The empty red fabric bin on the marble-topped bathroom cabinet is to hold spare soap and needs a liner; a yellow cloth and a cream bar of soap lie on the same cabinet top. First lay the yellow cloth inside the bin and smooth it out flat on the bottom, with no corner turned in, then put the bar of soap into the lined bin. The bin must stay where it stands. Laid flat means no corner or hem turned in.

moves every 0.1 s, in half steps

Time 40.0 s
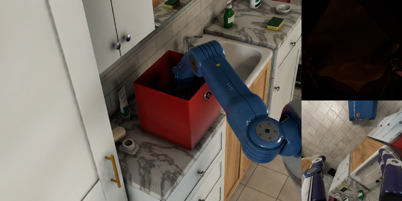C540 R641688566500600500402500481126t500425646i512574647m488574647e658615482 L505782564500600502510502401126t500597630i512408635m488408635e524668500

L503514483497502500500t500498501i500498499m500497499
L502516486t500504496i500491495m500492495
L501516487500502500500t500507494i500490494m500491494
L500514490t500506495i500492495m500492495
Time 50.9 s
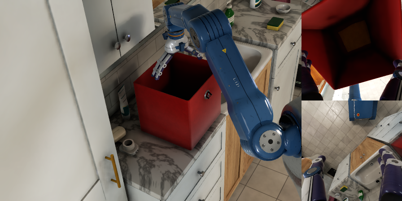C540 R641688566500600500402500481126t500425646i512574647m488574647e658615482 L501713558499600500586501551126t500601627i512399630m488401631e525632478

L499468491
L498486494500498500500
hold
L500498493
hold
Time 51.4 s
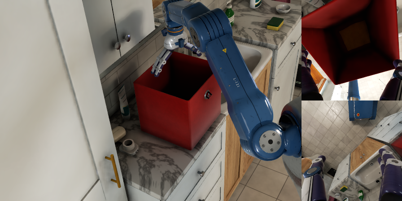C540 R641688566500600500402500481126t500425646i512574647m488574647e658615482 L501710558500600499586500552126t500601627i512399630m488401631e525631477

L494498482498498501500t500488510i500513508m500513508
L482498464496498501500
L464494442494496499500t500487510i500512508m500512508
L452494422492494499500t500487509i500511507m500512508
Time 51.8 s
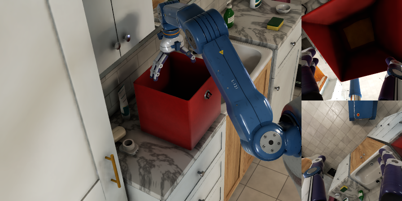C540 R641688566500600499402500481126t500425646i512574647m488574647e658615482 L496709550500600496585502553126t500588637i512412638m488413639e522630473

L441492407489494498500t500488508i500512508m500512508
L438492402487494499500t500489507i500512508m500512507
L439492401486492500500t500490504i500512505m500513504
L438492399486492500500t500490502i500513503m500513502
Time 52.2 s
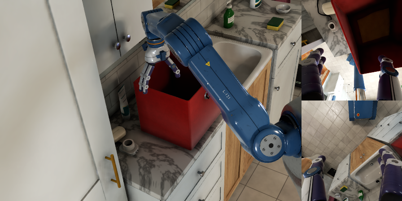C540 R641688566500600500402500481126t500425646i512574647m488574647e658615482 L483708530502599488582505556126t500574645i512427646m488429647e510629459

L438492399484494499500i500512501m500512501
L436494400484494499500i500505500m500504500
L432506404490492503500t500496500i500504500m500503500
L426526420495490506500t500498500i500503500
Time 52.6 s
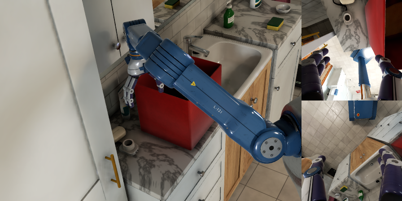C540 R641688566500600500402500481126t500425646i512574647m488574647e658615482 L468709512502598482580509559113t500567646i512436647m488437647e496634445

L428548451503492508500t500497500
L436570486513494511500t500497500
L447582515520494515500i500501500m500501500
L455588530523494515500t500490502i500508501m500508501
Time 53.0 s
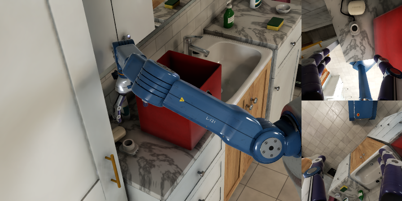C540 R641688566500600500402500481126t500425646i512574647m488574647e658615482 L455725514496600493576508564108t500563646i512439647m488439647e487644439

L458588535526496516500t500497500i500502500m500502500
L458586535526496516500t500491501i500507501m500507501
L458586535528496515500t500504498i500496499m500496499
L462580532526496516500t500504499
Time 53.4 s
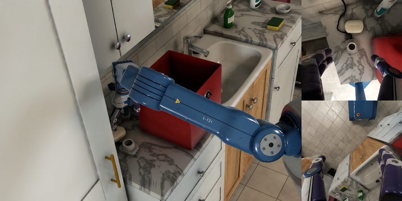C540 R641688566500600500402500481126t500425646i512574647m488574647e658615482 L446744524487599511574503567100t500559646i512442647m488442647e484652444

L469568525522498514500
L477548516517498510500
L489526505512498506500
L498508494
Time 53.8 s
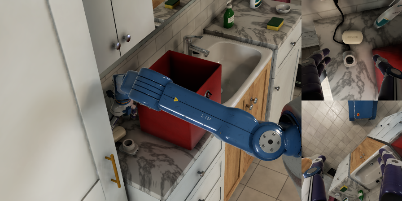C540 R641688566500600500402500481126t500425646i512574647m488574647e658615482 L442753530481596521574500568106t500562646i512439647m488439647e483656448

hold
hold
hold
L495510496
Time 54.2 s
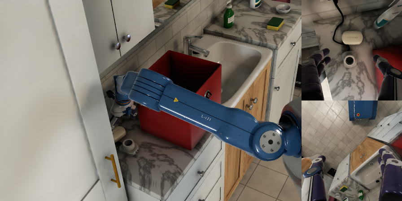C540 R641688566500600500402500481126t500425646i512574647m488574647e658615482 L442754530480596521574500568106t500562646i512439647m488439647e483656448

L485526506500498500500
L476542517
L471552525501496502500
L475554523
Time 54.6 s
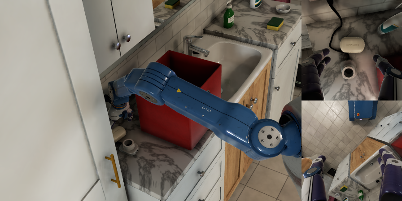C540 R641688566500600500402500481126t500425646i512574647m488574647e658615482 L436764537480596521572500569106t500562646i512439647m488439647e486661462

L480550517
L487544509
L492540503
L493532497
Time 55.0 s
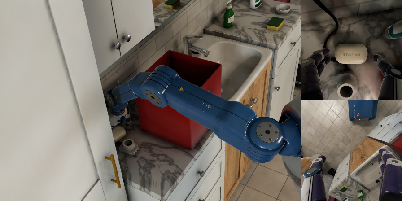C540 R641688566500600500402500481126t500425646i512574647m488574647e658615482 L432775541480596521572500569106t500562646i512439647m488439647e489671472

L495526496
hold
L502500489
hold
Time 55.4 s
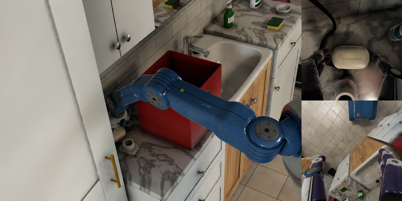C540 R641688566500600500402500481126t500425646i512574647m488574647e658615482 L432778542480596522573499569106t500562646i512439647m488439647e490676475

hold
L501492487
hold
Lt500494500i500505500m500505500
hold
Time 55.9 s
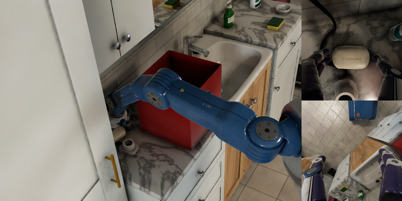C540 R641688566500600500402500481126t500425646i512574647m488574647e658615482 L432778542480596522573499569104t500561646i512439647m488440647e490676475

Li500505500m500505500
Li500505500m500505500
Li500505500m500505500
Lt500499500i500505500m500505500
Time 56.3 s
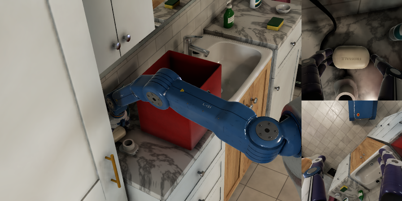C540 R641688566500600500402500481126t500425646i512574647m488574647e658615482 L432778542480596522573499569092t500556646i512447646m488447647e490676475

Lt500497500i500505500m500505500
Lt500497500i500505500m500505500
Lt500496500i500505500m500505500
Lt500496500i500505500m500505500
Lt500499500i500505500m500501500
